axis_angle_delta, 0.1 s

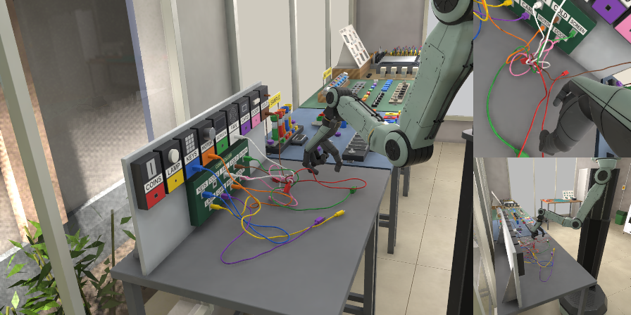R 136 -502 918, -23 24 -94, 65 -69 -33, 38, tips 20 15 143, 21 93 138, 8 52 90, -13 48 80. Base. Camera 825 767 1550, -26 -89 -36, -95 31 -8

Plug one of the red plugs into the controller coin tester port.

position: 2.3 0.8 1.9; rotation: -0.75 -0.54 0.38 9.2; gripper: 2.7; thumb: 0.2 0.8 -1.5; index: 0.2 -0.8 -0.8; middle: 0.1 0.0 0.0; ring: 0.0 0.0 0.0
base: 0.0 0.0 0.0
